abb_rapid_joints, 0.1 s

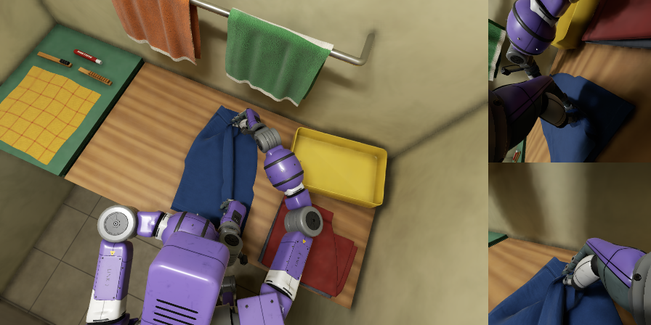R joints 105 41 -54 68 65 -48 56, 765 -231 53, 27 59 -76, 92 -39 3, 0, tips 14 37 125, 22 51 126, 2 49 125, -13 47 121. L joints 135 -5 -93 113 53 -96 66, 420 -151 53, 32 33 -89, -72 69 -1, 0, tips 16 -36 125, 22 -51 126, 7 -52 126, -12 -47 122. Torso joints 253. Base. Camera 278 -135 987, 32 -10 -94, -16 -99 5
T_ROB_R: MoveAbsJ [104.7,41.5,-54.4,67.9,64.6,-48.0,55.7], vmax, fine, tool0;
T_ROB_R: g_MoveTo 0.0;
T_ROB_R: Set_thumb [14.3,37.3,124.6];
T_ROB_R: Set_index [22.1,51.0,125.9];
T_ROB_R: Set_middle [1.8,49.4,124.6];
T_ROB_R: Set_ring [-12.5,47.2,121.4];
T_ROB_L: MoveAbsJ [135.1,-5.5,-93.0,113.3,52.8,-96.2,65.8], vmax, fine, tool0;
T_ROB_L: g_MoveTo 0.4;
T_ROB_L: Set_thumb [15.8,-36.2,124.8];
T_ROB_L: Set_index [21.8,-51.4,126.0];
T_ROB_L: Set_middle [7.2,-51.9,126.2];
T_ROB_L: Set_ring [-12.4,-46.6,121.9];
Set_torso [252.8];
Set_base [0.0,0.0,0.0];

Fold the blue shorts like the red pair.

T_ROB_R: MoveAbsJ [104.2,41.4,-54.6,66.3,66.5,-47.2,53.3], vmax, fine, tool0;
T_ROB_R: Set_thumb [20.2,77.4,102.2];
T_ROB_R: Set_index [17.9,26.0,113.2];
T_ROB_R: Set_middle [4.6,39.3,118.7];
T_ROB_L: MoveAbsJ [134.2,-7.8,-94.3,112.2,51.9,-96.2,66.5], vmax, fine, tool0;
T_ROB_L: g_MoveTo 0.0;
T_ROB_L: Set_thumb [20.6,-76.3,103.3];
T_ROB_L: Set_index [18.0,-26.7,113.8];
T_ROB_L: Set_middle [4.7,-38.5,119.0];
T_ROB_L: Set_ring [-12.4,-46.5,121.9];
Set_torso [255.0];
Set_base [0.0,-0.1,0.0];
